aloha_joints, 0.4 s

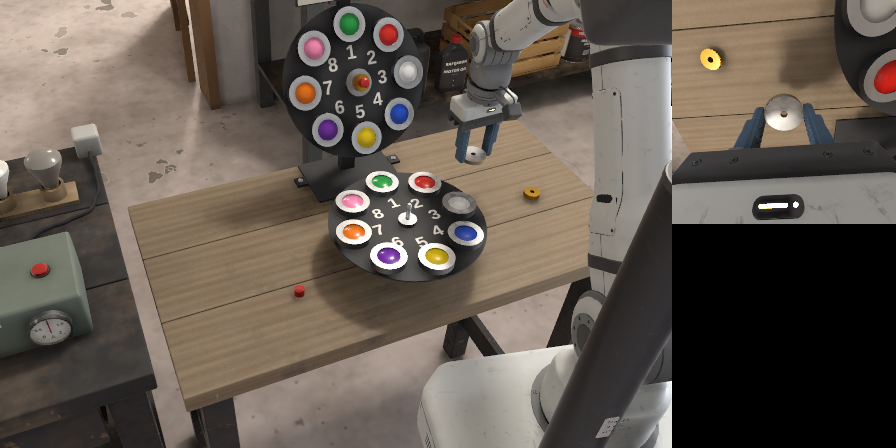R joints 1 30 104 0 46 -14, 587 -5 97, 1 0 -100, -23 97 0, 47. Torso joints 451. Camera -356 446 847, 72 -15 -68, -18 -98 2
[0.009, 0.522, 1.811, -0.004, 0.802, -0.239, 0.42, 0.451]

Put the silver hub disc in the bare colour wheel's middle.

[-0.158, 0.353, 1.993, 0.000, 0.795, -0.076, 0.35, 0.451]
